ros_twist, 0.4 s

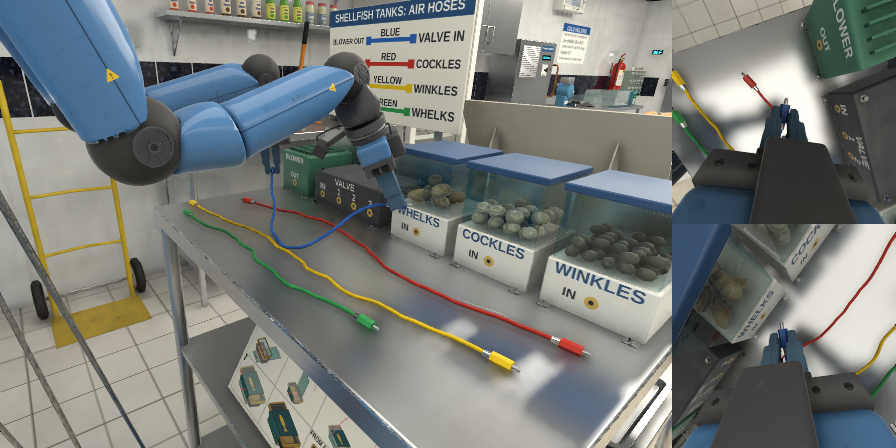R 615 -217 112, 42 -17 -89, -65 -75 -16, 13. L 575 146 104, 26 29 -92, 85 -52 7, 13. Base. Camera 101 -689 324, 59 73 -35, 79 -62 3

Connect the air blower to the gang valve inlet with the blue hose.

right_twist: {linear: {x: 0.003, y: 0.269, z: 0.010}, angular: {x: 0.16, y: -0.08, z: 0.65}}
right_gripper: {position: 0.000}
left_twist: {linear: {x: 0.054, y: 0.069, z: 0.026}, angular: {x: -0.06, y: -0.09, z: -0.91}}
left_gripper: {position: 0.000}
cmd_vel: {linear: {x: 0.000, y: 0.000}, angular: {z: 0.000}}
